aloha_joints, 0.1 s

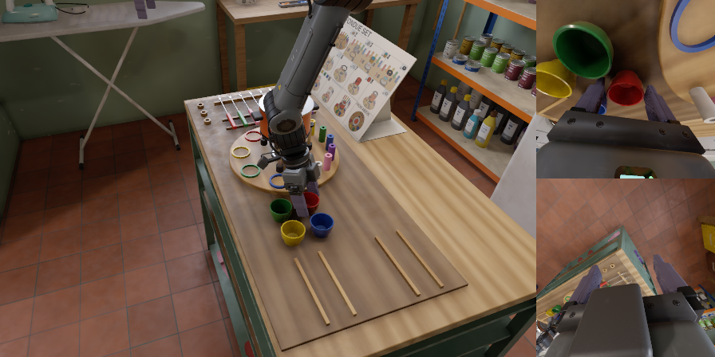R joints 25 -6 -14 79 1 -105 15, 554 -106 318, 0 0 -100, 0 -100 0, 94. L joints -19 62 -51 81 -33 -27 -120, 20 500 38, -28 12 -95, -39 -92 0, 70. Torso joints 771. Base. Camera 95 1215 735, 3 -76 -65, -100 -4 0
[-0.329, 1.083, -0.884, 1.408, -0.576, -0.470, -2.086, 0.74, 0.439, -0.113, -0.246, 1.382, 0.017, -1.834, 0.254, 1.00, 0.771, 0.000, 0.000, 0.000]

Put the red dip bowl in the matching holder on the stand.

[-0.329, 1.083, -0.884, 1.409, -0.576, -0.470, -2.085, 0.67, 0.439, -0.113, -0.246, 1.382, 0.017, -1.834, 0.254, 1.00, 0.771, 0.000, 0.000, 0.000]
